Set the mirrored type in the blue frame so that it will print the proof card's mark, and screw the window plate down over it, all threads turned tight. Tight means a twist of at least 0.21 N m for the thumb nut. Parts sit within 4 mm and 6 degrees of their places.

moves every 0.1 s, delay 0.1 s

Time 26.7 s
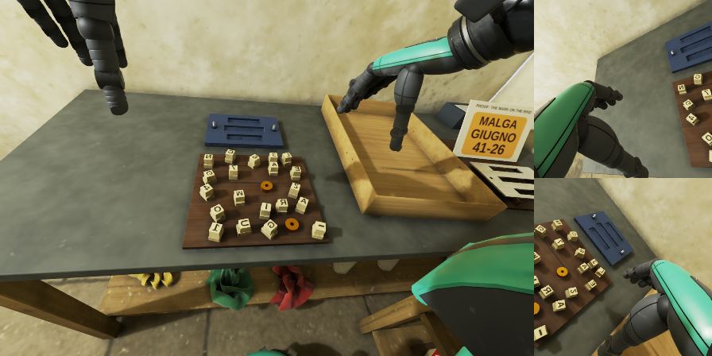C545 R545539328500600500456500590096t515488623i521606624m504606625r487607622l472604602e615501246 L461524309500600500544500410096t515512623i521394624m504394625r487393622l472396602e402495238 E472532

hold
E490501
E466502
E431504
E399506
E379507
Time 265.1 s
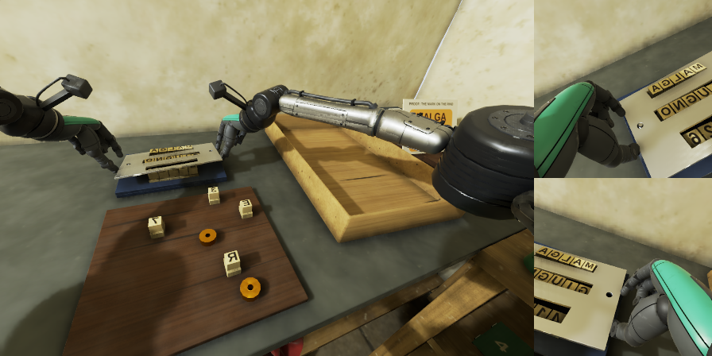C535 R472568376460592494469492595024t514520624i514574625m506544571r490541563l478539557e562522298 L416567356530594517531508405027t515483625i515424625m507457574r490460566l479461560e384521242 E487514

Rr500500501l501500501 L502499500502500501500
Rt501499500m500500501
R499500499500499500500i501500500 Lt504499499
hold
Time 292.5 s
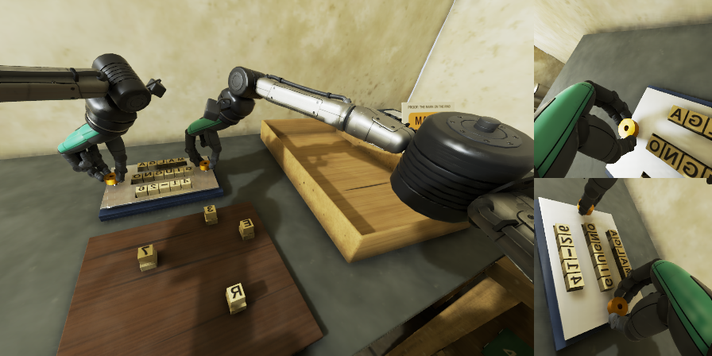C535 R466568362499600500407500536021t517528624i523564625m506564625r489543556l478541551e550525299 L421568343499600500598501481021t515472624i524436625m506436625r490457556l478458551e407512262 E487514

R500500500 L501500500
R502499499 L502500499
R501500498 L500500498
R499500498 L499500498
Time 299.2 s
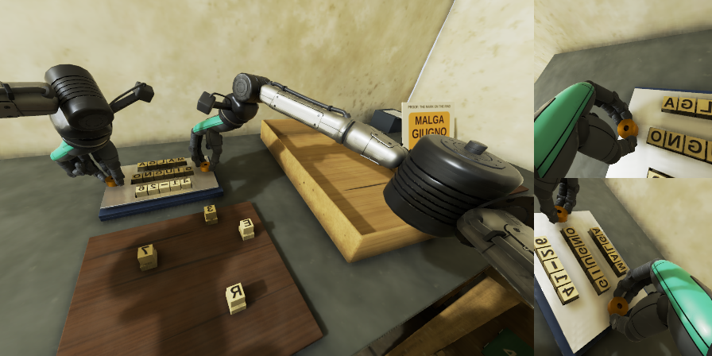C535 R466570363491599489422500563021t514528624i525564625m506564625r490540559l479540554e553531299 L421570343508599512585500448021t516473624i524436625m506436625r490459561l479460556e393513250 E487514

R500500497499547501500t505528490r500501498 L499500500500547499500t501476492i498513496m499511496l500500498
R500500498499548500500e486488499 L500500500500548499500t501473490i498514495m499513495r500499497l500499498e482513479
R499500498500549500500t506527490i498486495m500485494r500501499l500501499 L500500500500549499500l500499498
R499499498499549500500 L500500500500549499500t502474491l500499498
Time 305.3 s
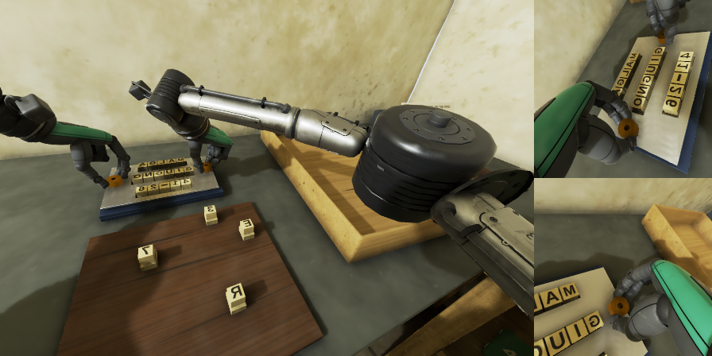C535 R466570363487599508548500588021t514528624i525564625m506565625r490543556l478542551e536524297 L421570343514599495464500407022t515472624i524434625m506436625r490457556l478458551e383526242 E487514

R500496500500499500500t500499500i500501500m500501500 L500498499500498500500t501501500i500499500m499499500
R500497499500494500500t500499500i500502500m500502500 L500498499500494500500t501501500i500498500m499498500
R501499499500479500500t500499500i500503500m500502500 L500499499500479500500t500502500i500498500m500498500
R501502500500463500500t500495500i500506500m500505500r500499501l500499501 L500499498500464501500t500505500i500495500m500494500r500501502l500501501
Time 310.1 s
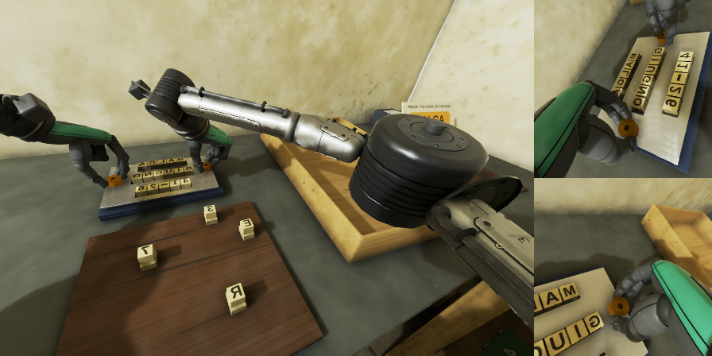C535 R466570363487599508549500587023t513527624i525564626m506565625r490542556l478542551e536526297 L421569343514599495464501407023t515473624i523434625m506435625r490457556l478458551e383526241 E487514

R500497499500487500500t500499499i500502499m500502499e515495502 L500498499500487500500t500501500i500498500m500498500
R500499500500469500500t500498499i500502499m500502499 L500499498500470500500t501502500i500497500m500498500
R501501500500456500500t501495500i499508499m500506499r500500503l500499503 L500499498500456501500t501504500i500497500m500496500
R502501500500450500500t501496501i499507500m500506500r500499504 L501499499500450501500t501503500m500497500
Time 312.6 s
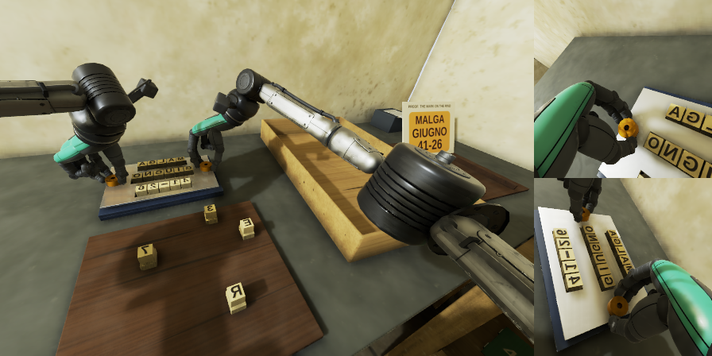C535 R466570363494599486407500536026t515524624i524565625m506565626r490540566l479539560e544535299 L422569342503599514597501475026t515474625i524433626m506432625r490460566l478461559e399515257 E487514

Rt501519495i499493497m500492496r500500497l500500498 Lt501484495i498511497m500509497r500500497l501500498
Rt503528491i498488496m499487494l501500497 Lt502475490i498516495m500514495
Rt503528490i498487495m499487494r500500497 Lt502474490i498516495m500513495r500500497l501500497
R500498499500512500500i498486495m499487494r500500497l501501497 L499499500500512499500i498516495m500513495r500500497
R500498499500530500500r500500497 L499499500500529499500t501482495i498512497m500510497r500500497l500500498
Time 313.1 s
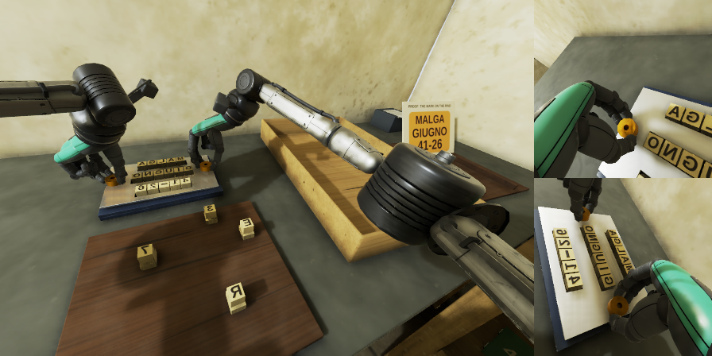C535 R466570363494599486407500537021t515527624i524564625m505563625r490540563l479539557e544535299 L422569342503599514597501475021t515471624i525435625m506434625r490460563l479461557e399515257 E487514

R501498498500542501500t502524492i498488496m500489495l500500498e536491502 L498499500500541499500r500500497l500500498e471503471
R501498497500546501500t502520494i498490497m500491497r500500497l500500498 L499500500500546500500t503481494m500509497r500500497l500500498
R500499497499548501500t502523493i498489497m500489496l500500498e510489499 L499500500500548500500t503478492i498512496m500510496l500499498
R500498497499550501500t503525492i498487496m500487495r500501497l500501498e494501500 L499500500500549499500t504475491i497513496m500511496r500499497l500499498
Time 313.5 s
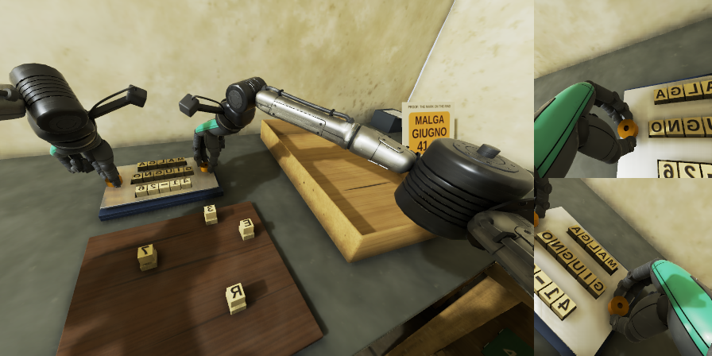C535 R466570363488599492442499581021t514528624i524564625m505564625r490540560l479539554e556532299 L421570342510599510568500427021t515472624i524436626m506435625r490460560l479460554e389517247 E487514

R499498498499551501500t504526491i498486495m500486494l500501498 L499500500500550499500t504472490i497515495m499513495l500499498
R499498498499552500500t505526491r500501498 L499500500500550499500l500499498
R499498498499551500500l500501499 L500501500500550499500r499499499
R499498499500550500500 L500501500500549499500l500499499
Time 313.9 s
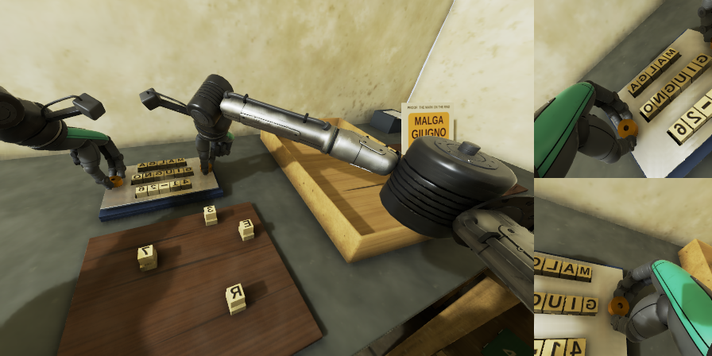C535 R466571363485599501508500600021t513528624i524564625m505564625r491541557l479541552e550532299 L421570342514599500506500400021t515472624i524436626m505435625r490459557l478459552e382522239 E487514

R499497499500538500500r499501499l500501499 L500500500500538499500
R500497499500520499500 Lr500499499e503503506
Rt507527491r499501499 L501500499500506500500
Lt502475491i498514495m501510496r500499499
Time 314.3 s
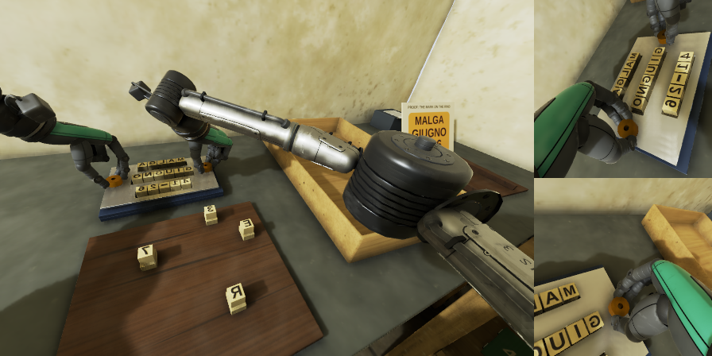C535 R466570363487599508549499587021t512528624i524563625m505564625r490542556l478542551e537530297 L421569342514599495465500406021t515472624i524436626m505436625r490458556l478458551e383526241 E487514

Lt502478493i498513496m501509497r500499499
Rt505520494i498491497m500490496 Lt502483495i498509497m500507497
Rt501506499i499497499m500497499 L500499499t501495499i499503499m499503499r500501500
R499496499t500499500i500501500m500501500 L500499499500499500500t501501500i500499500m499500500r500501500
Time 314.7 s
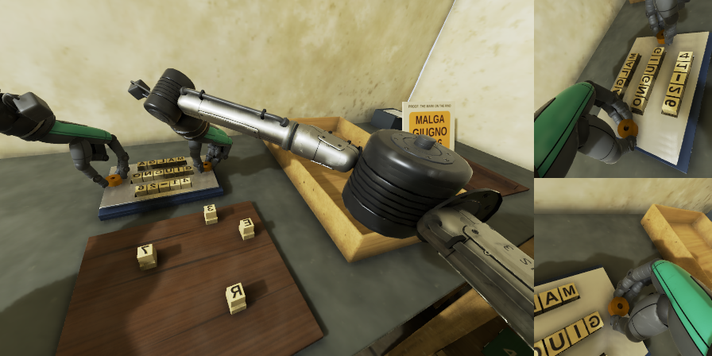C535 R466570362487599508549499587021t513527624i524563625m505563625r490542556l478542551e536530297 L421569342514599495464500407021t515472624i524436626m506435625r490457556l478458551e383526241 E487514

R499496499499499501500t500499500i500501500m500501500 L500498499500498500500t501501500i500499500m500499500
R500497499500493500500t500499500i500502500m500502500e508496501 L500498499500493500500t501502500i500498500m500499500
R500500500500476500500t500498500i500502500m500502500 L499499499500477501500t500502500i500498500m500498500
R501501500500460500500t501495499i500507500m500506499r500499502l500499501 L499499499500461501500t500506500i500493500m500494500r500501502l500501501
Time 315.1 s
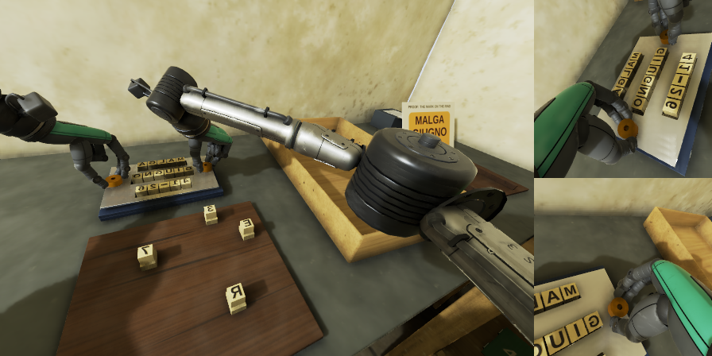C535 R466569363487599507543499590026t513525624i524566625m505566626r490542556l478542551e537530297 L421569342514599496471500404026t515474624i524433626m505433625r490458556l478458551e383526241 E487514

R502502500499451500500t501496500i500506500m501506499r500499504l500499504 L501500498500452501500t500504500i499494500m501495500r500501506l500502504
R501501500500449500500t502498500l500499503e537509503 L501499499501450500500r500501505l501503504
R500501501500449500500m501501500r500499507l501499505 L501499500501449500500i499499500l501501505e510495515
R500500501501449500500r500499505l500500503 L501499500501449500500i500501500r500500502
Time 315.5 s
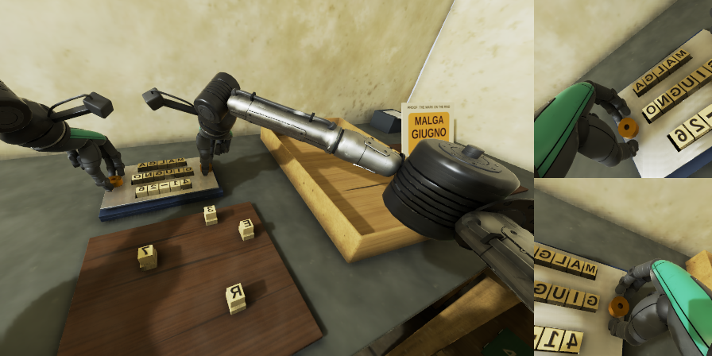C535 R466570363486599497478500598036t514521624i524572625m506573625r490541560l478541554e552533299 L421569342514599505534500406036t515478624i524427626m506428625r490459561l478461555e383521239 E487514

R500500502501449501500i499500500r500499505l500500503 L502499499500450500500r500500502l500500503e522493529
R500501503500451501500l500500502 L502499499500452501500r500500502l500501502
R500501502500454501500 L502499499499455501500r500500502l500500502
R499502501500460500500 L502501499499461500500r500500502e530490528
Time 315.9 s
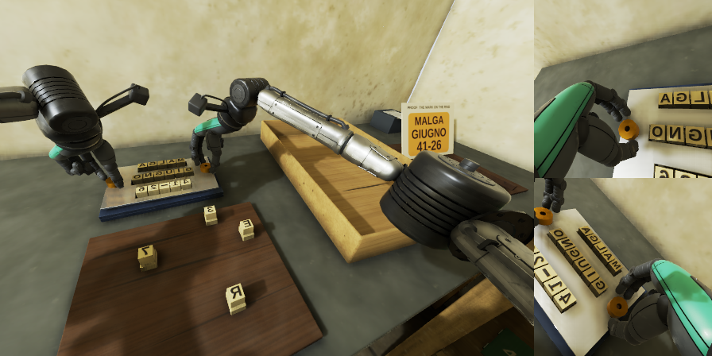C535 R466570363491599488421500561035t515521624i524572625m506572625r490540565l478540558e553537300 L421569343508599514586501448035t515479624i524428626m506428625r490460563l478461558e390519249 E487514

R499501500501476500500l501500501 L501501499499477500500r500500502
Lr500500502l501500501
Rl501499501
L501499499500500500500
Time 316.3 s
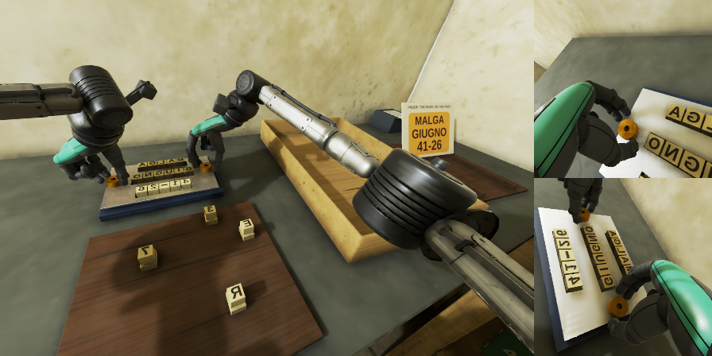C535 R466571363494599486407500536035t515521624i523572625m506572625r490540566l479540559e543536299 L421570342504599515596500474035t515479624i524428626m506428625r490460566l479461559e398516256 E487514

R500501500500500500500
L501500500
hold
hold
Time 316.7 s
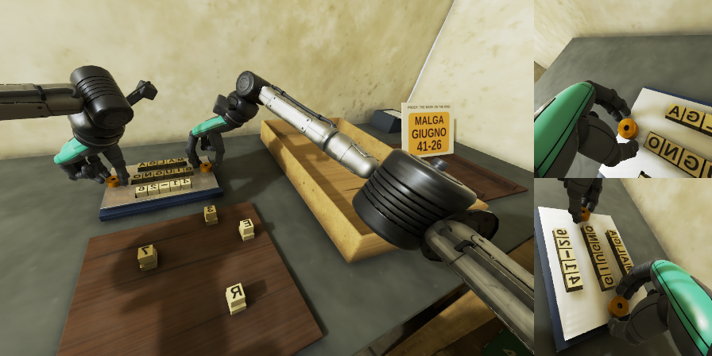C535 R466571363494599486407500536035t515521624i523572625m506572625r490540566l479539559e543537299 L421570342504599515597500474035t515479624i524428626m506428625r490460566l479461560e398516256 E487514

Rt500504500i500498500m500497500 Lt500496500i500505500m500504500
Rt500505500i500497500m500495500 Lt500495500i500506500m500505500
R501499500i500496500 Li500507500m500505500
Rt500501500m500495500 Lt500496500i500507500m500505500
Rt500499500i500497500m500495500 Lt500496500i500502499m500505500
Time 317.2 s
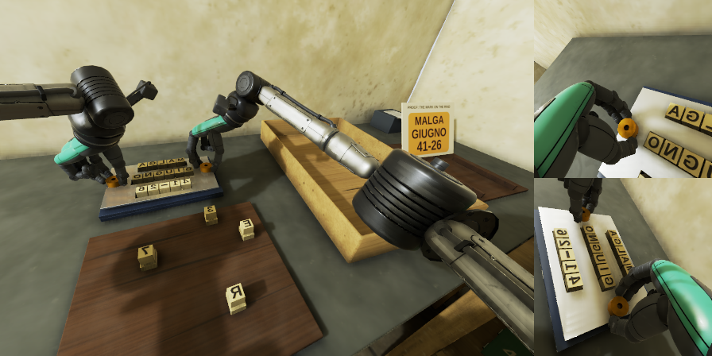C535 R466571363494599486407500536029t515525624i523569625m506568625r490540566l479539559e543537299 L421570342504599515597500474026t515474624i524433626m506432625r490460566l479461560e398516256 E487514

Ri500497500 Lt500499500m500501500
Ri500497500m500501500 Lt500492498i499507498m500503498r500500499l500500499
Ri500497501m500501500 Lt501483495i498512497m500508496r500500497l500500497
Rt500502500i500501501m500499500 Lt501480494i498513497m500510496
Rt501511498i500497499m500494498r500501499l500500499 Lr500500497
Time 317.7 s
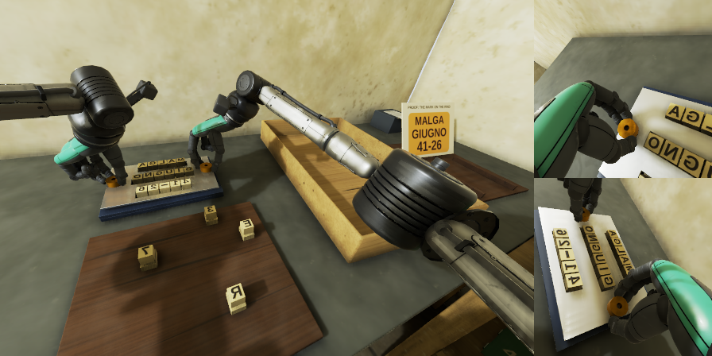C535 R466571363494599486407500536027t515524624i524566626m506566625r490540566l479539559e543537299 L421570342504599515597500474022t515472624i524435626m506435625r490460564l479461558e398516256 E487514

Rt502517496i499493498m499491497r500500497l500500497 Lt502481494r500500497l501499497
Rt501513497i499494498m499492497l501500497 Li498512496
R500499499500505500500t501515496i499493498m499492497r500500497 L500499499500505500500r500500497
R500499499500521500500t501517495i499492497m500491496r500500497l501501498 L499499500500520500500r500500497l500500498
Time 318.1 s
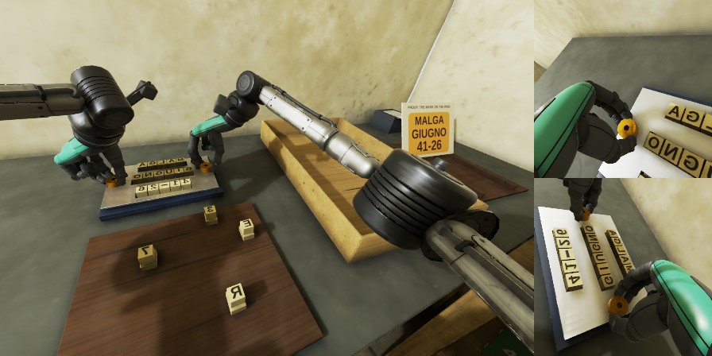C535 R466571363494599486407500536023t515527624i523565625m506564625r490540563l479539557e543537299 L421570342504599515596500473021t515472624i524436626m506435625r490460561l479460555e398516256 E487514

R501499498500537500500t502519494i499492497l500500498 L499499500500535500500
R501499497500545501500t502520494i499491497m500490497r500500497l500500498 L499499500500544500500r500499497l500500498e471505469
R500498497499547501500t503522493i498489497m500488496r500501497l500500498 L498500501500547499500
R500498497499549501500t504524492i498487496m500486495l500501498 L498500501500548499500t502478493i498513496m499510496l500499498
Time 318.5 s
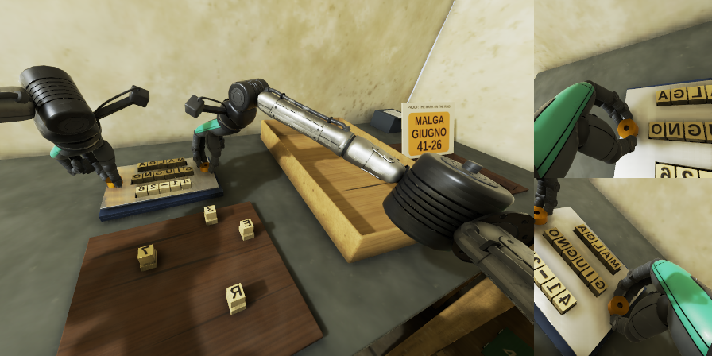C535 R466571363489599491435500576021t514528624i524565625m506564625r490540560l479539554e554537299 L421570342510599511573500431021t516472624i524436626m506435625r491459558l479460553e390517248 E487514

R499498497499551500500t505526491i498486496m500485494r500501497l500501498 L499500501500549499500t502475492i498514496m499511496r499499499e482510476
R499499497499552500500r500501498l500501498 L499500500500550500500t503472490i498515495m499512495
R499498497499551500500 L499500500500550500500r499499499l500499499
R499498498500551500500r500501499l500501499 L499500501500549500500m500512495r500498499
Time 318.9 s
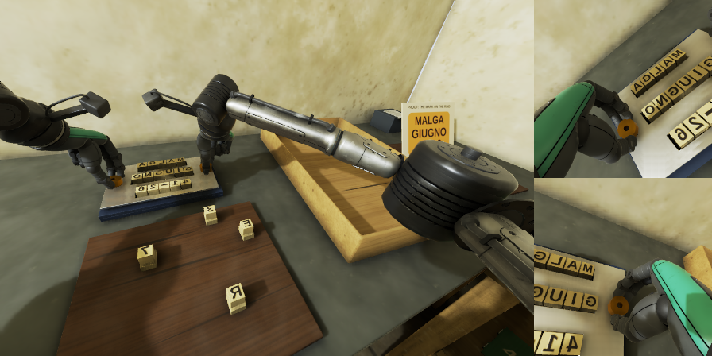C535 R466571363485599500500500600021t513528624i525564625m507564625r490541557l478541552e552533299 L421570342514599502513500401021t516472624i524436626m505436625r490458556l478459551e383521239 E487514

R498498498500546500500e454491493 L500500501500544499500t502473490i497515495
R499497499500529500500 L500500500501528499500
R499498499t507527490m499485493r499501499
L500500499500502500500
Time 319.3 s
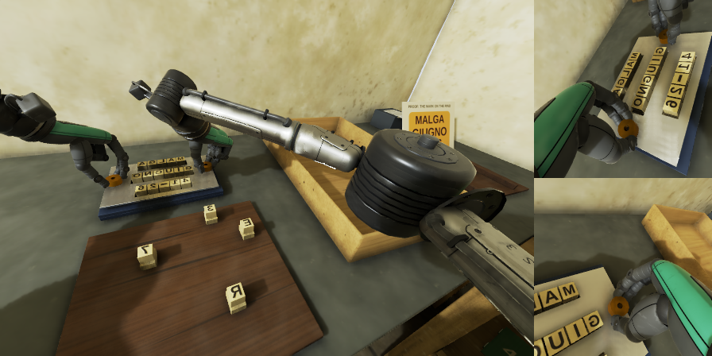C535 R466570362486599508549500587021t512528624i525563625m507564625r490542556l478542551e537530297 L421569343514599496465501407021t516472624i524436626m505436625r490457556l478458550e383527241 E487514

R499498499499501500500
Lt501481494i498512497m500508497
hold
hold
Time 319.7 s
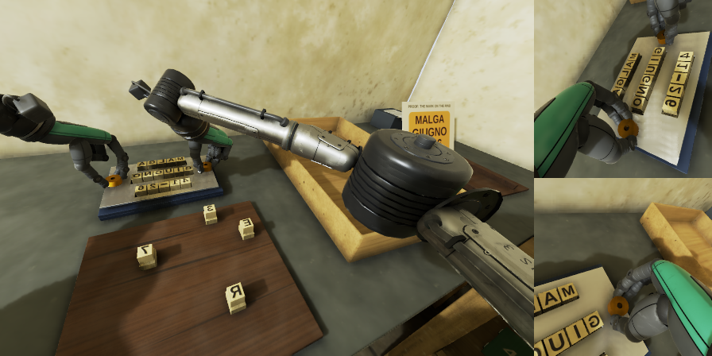C535 R466570362487599508550500587021t514528624i525564625m507564625r489542556l478542551e536530297 L421569343514599495464501407021t516472624i524436626m505436625r490457556l478458550e383527241 E487514

Li498512496
hold
Rt508527490r500501500 L500501499
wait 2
R498497500t505520494i497491497m499489496 Lt500485496i499509498m500506498
R498496500t501506499i499497499m500497499 L499500499t500496499i500503499m500502499
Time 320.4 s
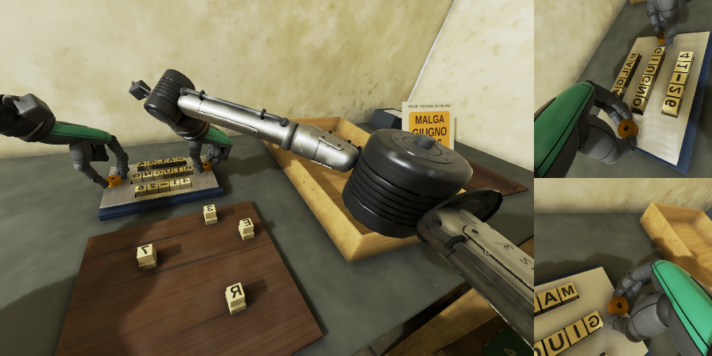C535 R466570362487599508550500587021t515528624i525564625m507563625r490543556l478542551e536530297 L421569342514599495464501407021t516472624i524436626m505436625r490457556l478458550e383527241 E487514

R498496500500498500500t499500500i500501500m500501500 L499499499499498500500t500501500i500499500m500499500
R499496499500494500500t499499500i501501500m500501500 L500499499499494500500t500502500i499499500m500499500
R499497499500478500500t500499500i501502500m500502500 L500499499500479501500t500502500i499498500m500498500
R500499500499461500500t500498500i500502500m500502500 L500500498500463501500t500502500i500498500m500498500e497485491
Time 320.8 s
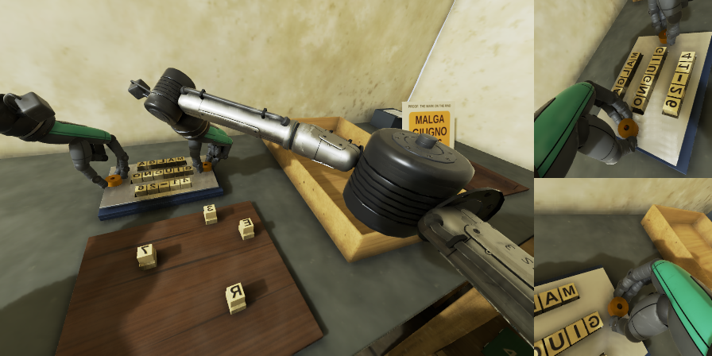C535 R466570362487599508547499588025t514525624i525565625m507566626r490543556l478542551e537530297 L421569342514599495467500405024t515474624i524434626m505434625r490457556l478458550e383527241 E487514

R501501500500451500500t500494500i500506500m500506499r500499501l500499501 L501499498501453501500t500505500i500493499m500494500r500501502l500501501
R501500501500449500500t501496500i499505500m500506499r500498503l501498503 L501498498501451500500t500504500r500502504l500501503
R500501501500449500500i499504500m500504500r500498507l501498506e527510501 L501499499501450500500i499495499m501497500r500504505l501502506e509494513
R499500502500448500500t501500500m500501500 L501499500500450500500i499499500r500502506l500501504
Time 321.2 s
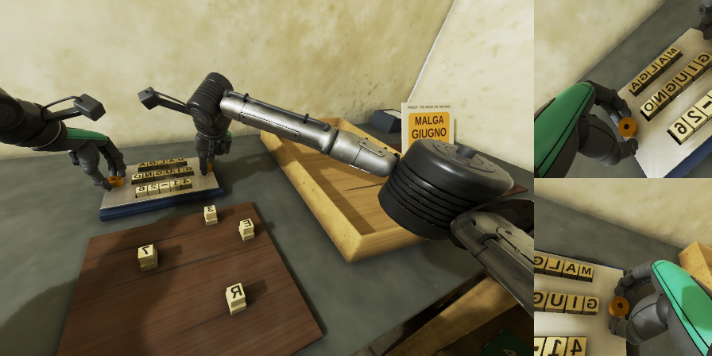C535 R466570363486599499489500599034t514521624i525570625m506571625r490542557l478541552e551533300 L421570342514599503524500403034t515478624i524428626m505429625r490458557l478459552e382522239 E487514

R500500502500449501500r500499503l500500502 L502499500500450500500i500501500r500500504
R500500502500451501500r500500502l500500502 L502498499500452501500r500499503l500500502
R500501502500454501500r500500502 L502500499500455501500r500500502e529492532
R498501501501459500500r500500502 L503501499500460500500i500501500r500500502e530490529
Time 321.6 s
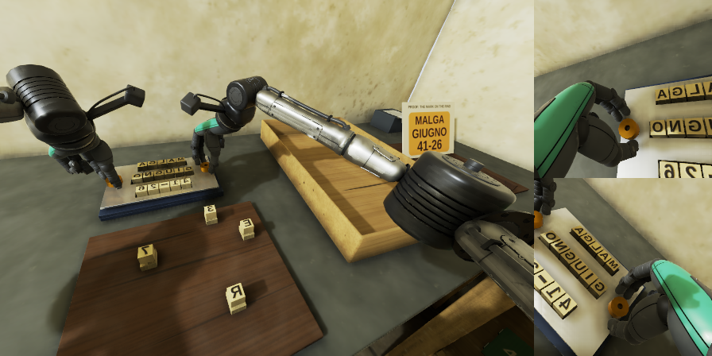C535 R466570363490599489427500568036t515521624i524572625m506572625r490540563l478539557e553537299 L421569342509599512580500440035t515478624i524427625m506428625r490459563l478460556e389519248 E487514

R499501501501474500500r500500502l501500502 L502500500500475500500r500500502l500500502
Lr500500502
hold
R500499499 L501500499499500500500l501500501
